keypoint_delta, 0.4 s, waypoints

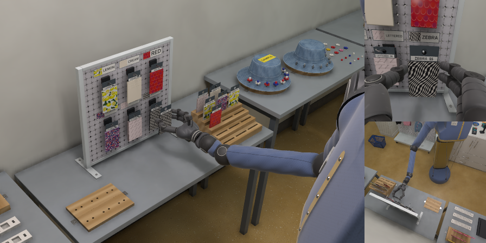R -13 1145 1738, -68 0 73, 73 2 68, 73, tips 0 -52 177, 15 43 178, -15 43 178. Base. Camera 2076, 3 56 83, 100 -5 0

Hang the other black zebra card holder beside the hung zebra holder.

R477503523511503511489503491t500503500i500498500m500496499 B500500500
